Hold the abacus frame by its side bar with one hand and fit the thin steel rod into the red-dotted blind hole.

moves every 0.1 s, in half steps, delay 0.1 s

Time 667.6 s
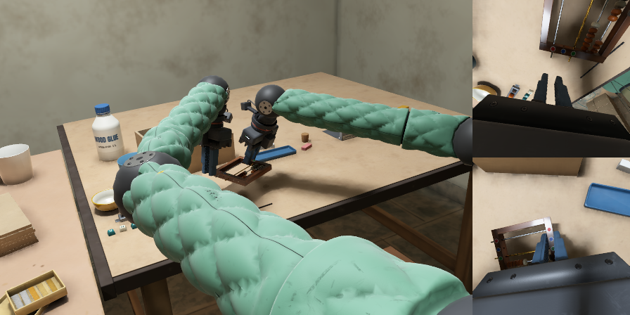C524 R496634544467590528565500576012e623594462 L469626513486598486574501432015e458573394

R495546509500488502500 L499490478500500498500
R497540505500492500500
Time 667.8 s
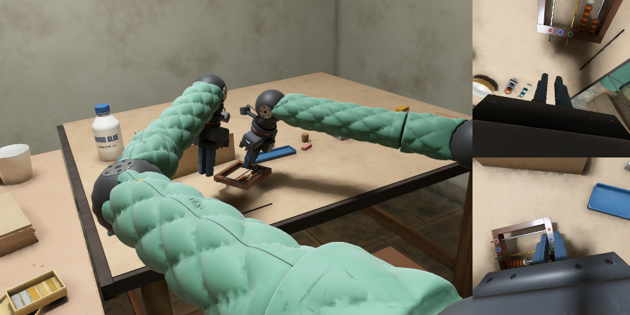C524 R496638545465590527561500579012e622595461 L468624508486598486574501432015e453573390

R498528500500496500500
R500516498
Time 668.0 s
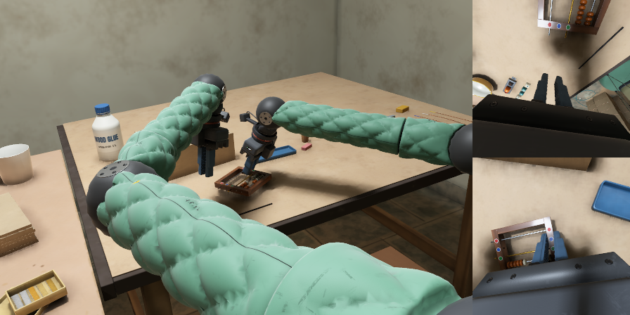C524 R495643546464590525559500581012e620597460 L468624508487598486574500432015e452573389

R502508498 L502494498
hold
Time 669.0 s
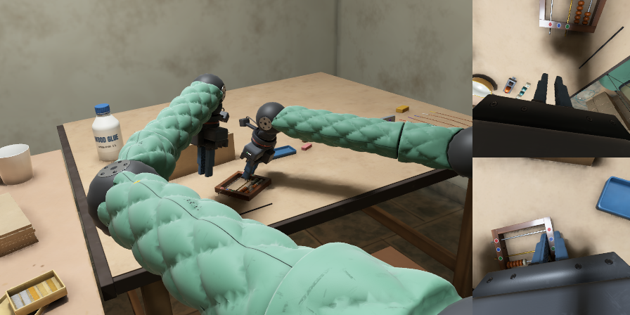C524 R495646546464590525558500582024e620599459 L468624508487598486574500432015e452573389

hold
hold
R503486495
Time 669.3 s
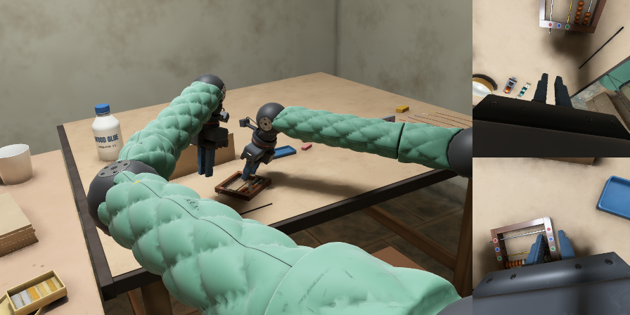C524 R495646546464590525558501582028e620599459 L468624508487598486574500432015e452573389

R507478493 L502496498
R514462488
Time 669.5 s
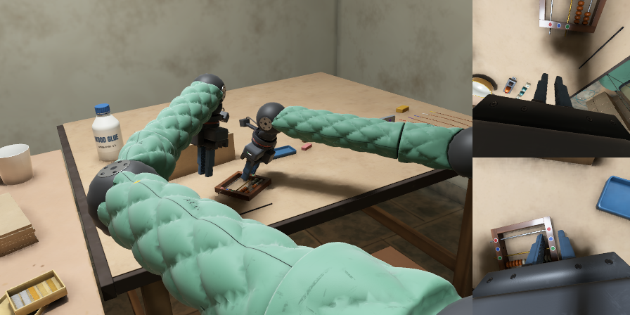C524 R495646546464590525558501582028e620599460 L468624508487598486574500432015e452573389

R521450479
R526438470
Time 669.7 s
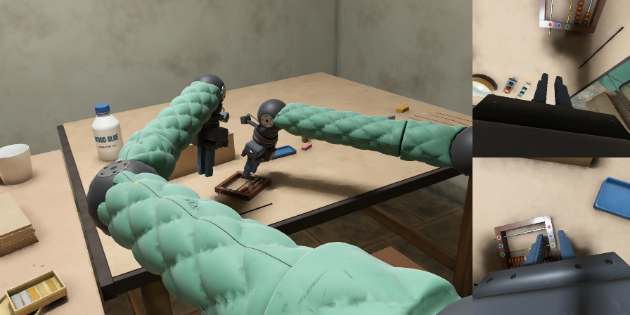C524 R497643545464590525558500582028e623598460 L468624508487598486574500432015e452573389

R529434465e525484508
R529432462e524480511
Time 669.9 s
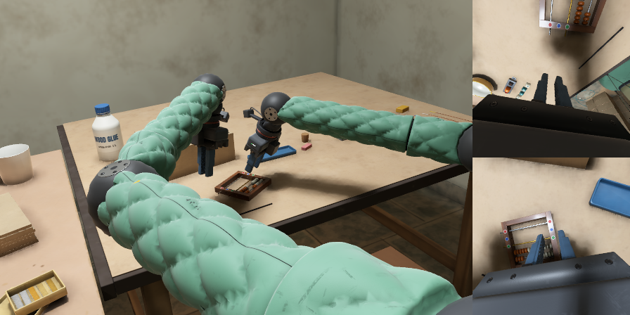C524 R499637542464590525558500582028e627597461 L468624508487598486574500432015e452573389

R527436464
R522452471
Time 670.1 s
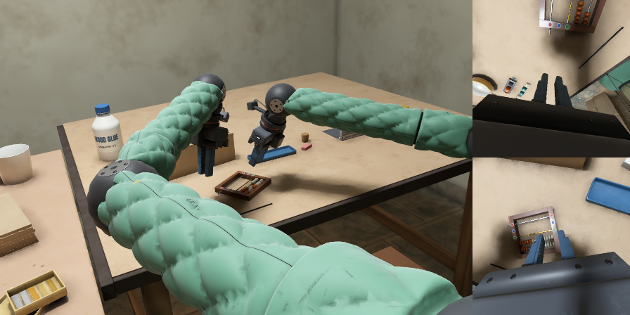C524 R502630538464590525558500582028e632595462 L468624508487598486574500432015e452573389

R515464480
R508482489
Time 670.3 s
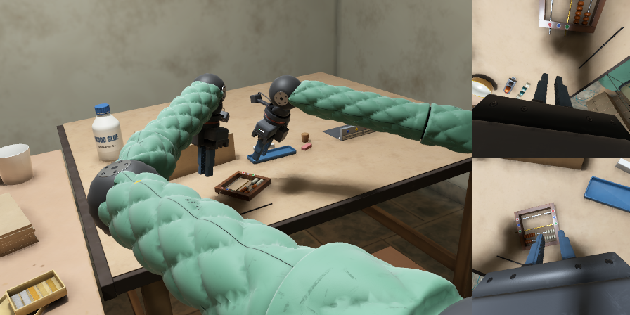C524 R504625535464590525558500582028e636593463 L468624508487598486574500432015e452573389

L499498496
hold
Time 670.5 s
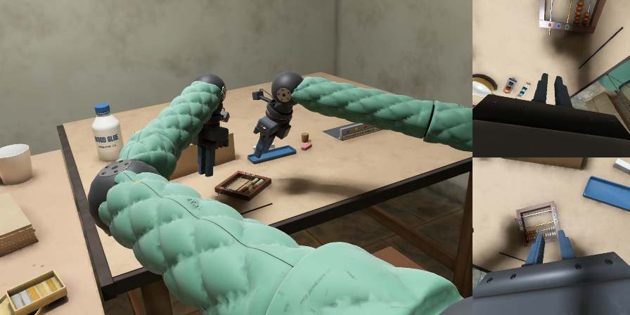C524 R506623534464590525558500582028e637593463 L468624508487598486574500432015e452573390

hold
hold
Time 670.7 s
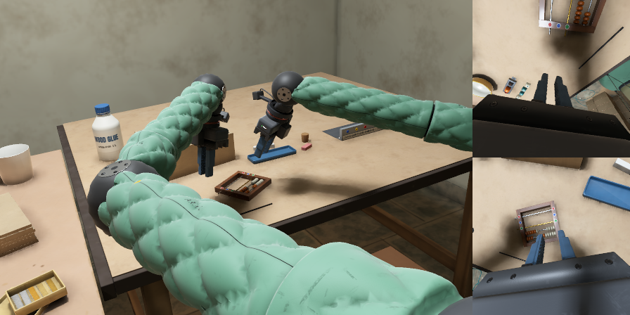C524 R506623534464590525558500582028e637593463 L468624508487598486574500432015e452573389

hold
R497496496 L502496498
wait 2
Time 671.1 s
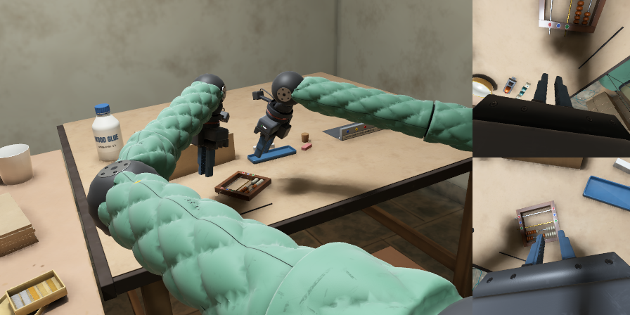C524 R506623534464590525558501582028e637593463 L468624508487598486574500432015e452573389

R500496498
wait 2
L499496496
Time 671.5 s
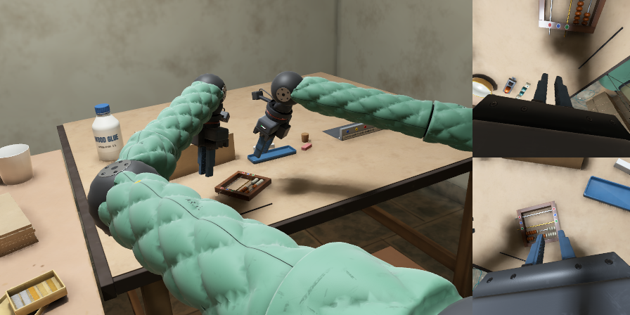C524 R505623534464590525558501582028e637593463 L468624508487598486574500432015e452573389

hold
hold
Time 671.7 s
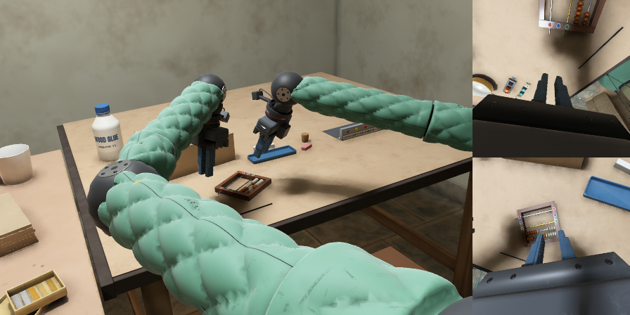C524 R505623534464590525558501582028e637593463 L468624508487598486574500432015e452573389

hold
hold
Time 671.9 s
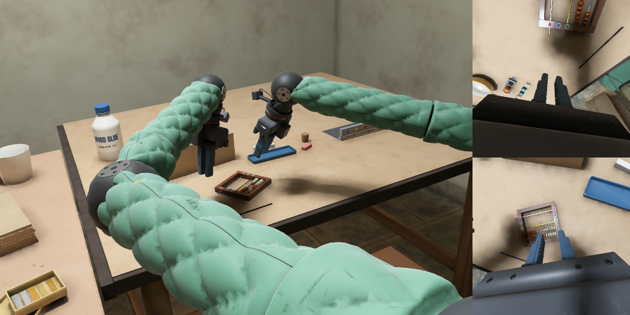C524 R505623534464590525558501582028e637593463 L468624508487598486574500432015e452573389

hold
hold
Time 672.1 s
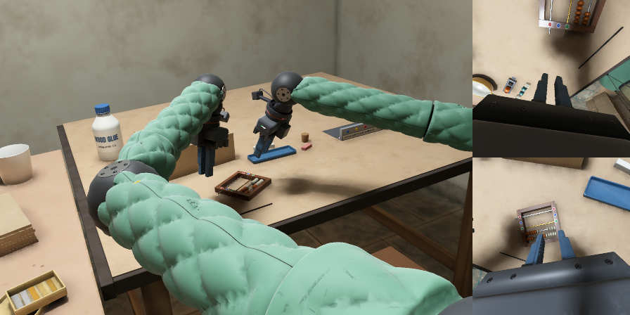C524 R505623534464590525558501582028e637593463 L468624508487598486574500432015e452573389

hold
hold
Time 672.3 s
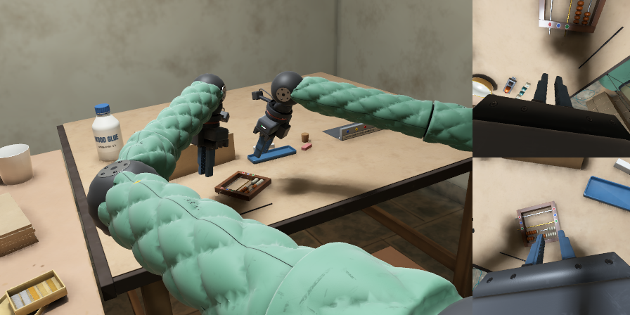C524 R505623534464590525558501582028e637593463 L468624508487598486574500432015e452573389

hold
hold
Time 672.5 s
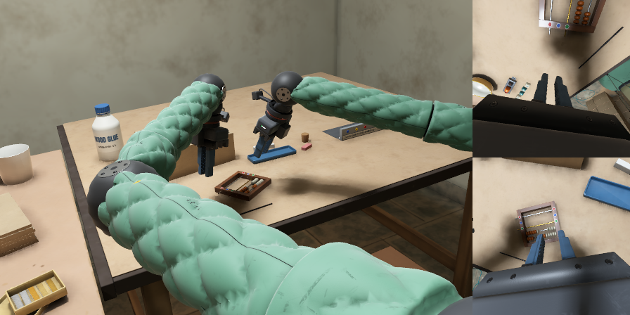C524 R505623534464590525558501582028e637593463 L468624508487598486574500432015e452573389

done
